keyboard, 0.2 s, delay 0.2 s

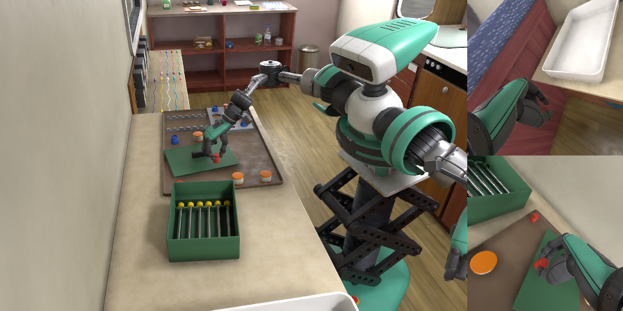R -64 714 1114, 0 100 -1, -94 0 -35, 15, tips 15 30 124, 24 60 125, 6 60 125, -10 39 60, -21 39 54. L 425 574 476, 0 100 0, 52 0 86, 4, tips 15 -33 124, 16 -61 125, 6 -43 74, -10 -40 66, -21 -39 60. Base. Camera 779, 0 54 84, 100 0 0

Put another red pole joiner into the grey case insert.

R> d8 f1 w46 x15 ring 0 1 -1 little -1 1 -1 L> x1
